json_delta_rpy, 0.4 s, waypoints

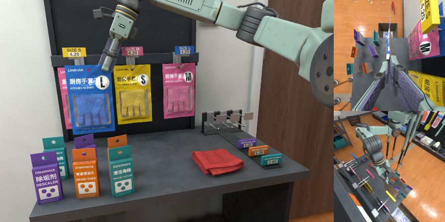R 760 271 1013, 9 41 -91, 98 -19 1, 1. Base. Camera 48 404 1056, 88 -41 -26, -43 -90 -2

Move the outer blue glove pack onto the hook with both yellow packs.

{"arm": {"position": {"x": -14.7, "y": -135.0, "z": 0.4}, "rotation": {"roll": 0.2, "pitch": 0.7, "yaw": 0.0}, "grip": 0.00}, "base": {"forward": -0.2, "left": 0.0, "turn_left": 0.0}}
